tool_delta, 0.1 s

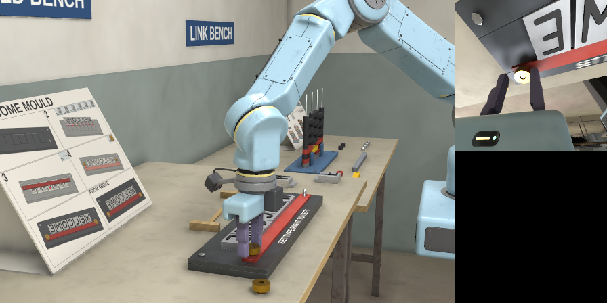R 45 336 941, 0 100 0, 47 0 88, 38. Camera 383, 0 19 98, 100 0 0

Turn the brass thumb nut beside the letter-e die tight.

R501500501500500497500
